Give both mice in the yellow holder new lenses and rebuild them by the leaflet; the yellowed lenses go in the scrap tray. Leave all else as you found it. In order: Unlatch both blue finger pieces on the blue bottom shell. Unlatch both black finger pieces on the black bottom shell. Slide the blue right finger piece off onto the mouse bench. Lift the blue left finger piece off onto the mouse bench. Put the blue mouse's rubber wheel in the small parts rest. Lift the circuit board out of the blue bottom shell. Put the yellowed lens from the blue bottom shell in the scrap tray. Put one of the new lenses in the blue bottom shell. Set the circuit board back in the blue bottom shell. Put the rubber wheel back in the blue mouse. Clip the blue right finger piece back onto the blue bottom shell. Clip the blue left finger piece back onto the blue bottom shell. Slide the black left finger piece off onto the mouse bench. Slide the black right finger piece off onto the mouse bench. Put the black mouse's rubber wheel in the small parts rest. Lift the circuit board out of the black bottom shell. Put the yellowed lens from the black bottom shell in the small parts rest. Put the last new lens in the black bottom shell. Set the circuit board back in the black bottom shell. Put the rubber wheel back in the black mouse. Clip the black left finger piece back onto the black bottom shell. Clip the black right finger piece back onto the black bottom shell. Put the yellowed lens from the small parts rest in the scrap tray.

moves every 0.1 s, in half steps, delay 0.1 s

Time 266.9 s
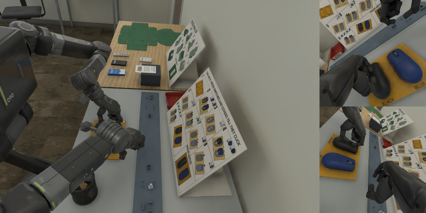C540 R484653367500600499536501593011t518528606i518566608m506543574r491540566l479539559e434596280 L459663408491599489400491500007t517469607i518437608m506457574r490460566l479461560e435623492

Lt501497498i501505497m500500497r500500497l501500497
Li501505497
Lt500495498i501506497m500500497r500500497l501499497
Li501506498m500500497r500500497l501500497
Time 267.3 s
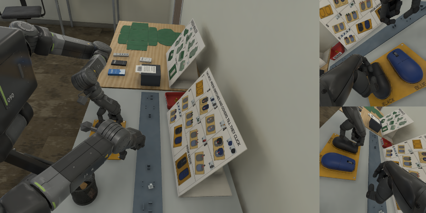C540 R484653367500600499536501593011t518528606i518566608m506543574r491540566l479539559e434596280 L459663409491599489400491500007t518469606i518438608m506457571r490460563l479461557e435624492

Lm500500497l500500498
Lm500500497r500500497l500500498
L498498501
L498494501m500500497r500499497l500499498
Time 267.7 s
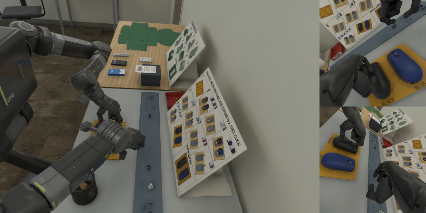C540 R484653367500600499536501593011t518528606i518566608m506543574r491540566l479539559e434596280 L459663409491599489400491500007t518469606i518438608m506457568r490460560l479461555e435624492

L498488501
L498478501m500500497r500499498l500499498
L501474502500502500500
L511482508500510500500
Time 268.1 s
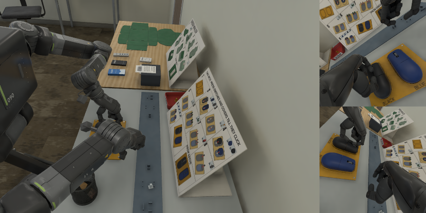C540 R484653367500600499536501593011t518528606i518566608m506543574r491540566l479539559e434596280 L459661409491599489400491499007t518469606i518438608m506457565r490459558l478459552e435623492

L524496515500518500500m500499499r500499499l500499499
L538506525500528500500
R498498501 L547512530500536500500
L552512534499540498500m500499499r499499499
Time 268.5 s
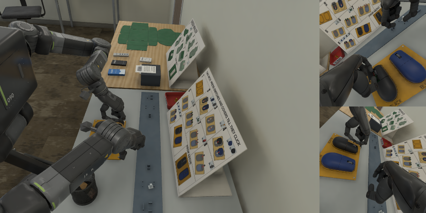C540 R484653367500600499536501593011t518528606i518566608m506543574r491540566l479539559e434596280 L465660412489599491401490514007t518469606i518438608m506456563r490458556l478458551e432619499

L551512532497540499500
L543512527497532499500
L531512520500524500500
L515508510500514500500
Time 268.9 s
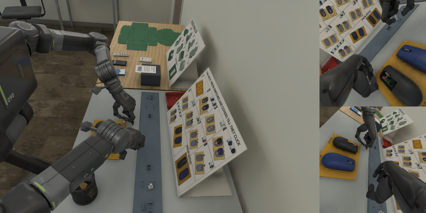C540 R484653367500600499536501593011t518528606i518566608m506543574r491540566l479539559e434596280 L474663418487599493408491537007t518469606i518438608m506455562r490458556l478458551e428616504

L505502504
L500500500499500498500
hold
L497498499
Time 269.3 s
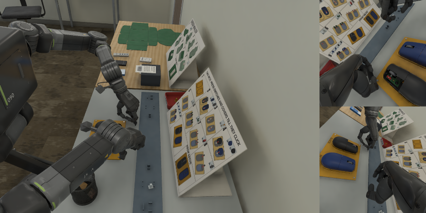C540 R484653367500600499536501593011t518528606i518566608m506543574r491540566l479539559e434596280 L476664419487599494409491541007t518469606i518438608m506455562r490458556l478458551e428616505

hold
L498502501
L498510501
L498514501503500501500
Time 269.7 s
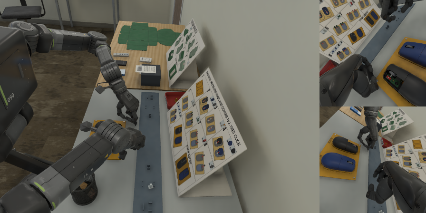C540 R484653367500600499536501593011t518528606i518566608m506543574r491540566l479539559e434596280 L476665419487599494409491541007t518469606i518438608m506455562r490458556l478458551e428616505

L497514499e503500496
L499508498e504498498
hold
L498500501
